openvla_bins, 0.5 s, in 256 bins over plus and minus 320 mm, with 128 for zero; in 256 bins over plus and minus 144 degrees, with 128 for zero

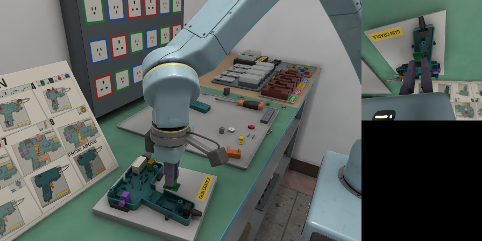R -19 108 490, -1 88 47, -34 43 -83, 12. Base. Camera 414, 1 -89 -46

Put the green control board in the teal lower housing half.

127 132 127 128 128 128 31 128 128 128
